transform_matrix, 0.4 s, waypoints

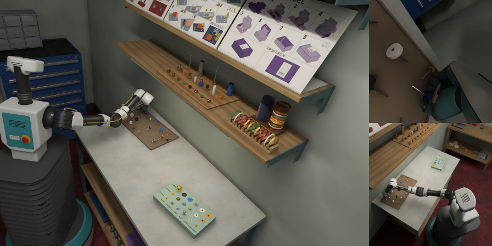R 657 -522 25, 23 -25 -94, 73 68 0, 9, tips 16 29 124, 16 61 125, 7 43 71, -10 40 63, -21 39 57. Base. Camera -1106 -809 1189, 82 -1 -57, 7 -99 13
matrix: -0.639 0.733 0.234 0.657 0.688 0.681 -0.253 -0.522 -0.344 -0.001 -0.939 0.025; gripper: 0.009; thumb: 0.016 0.029 0.124; index: 0.016 0.061 0.125; middle: 0.007 0.043 0.071; ring: -0.010 0.040 0.063; little: -0.021 0.039 0.057
base: 0.000 0.000 0.000

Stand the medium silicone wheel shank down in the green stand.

matrix: -0.624 0.607 0.493 0.649 0.530 0.792 -0.304 -0.546 -0.575 0.071 -0.815 0.086; gripper: 0.000; thumb: 0.016 0.034 0.123; index: 0.016 0.057 0.125; middle: 0.007 0.044 0.067; ring: -0.010 0.041 0.060; little: -0.020 0.040 0.055
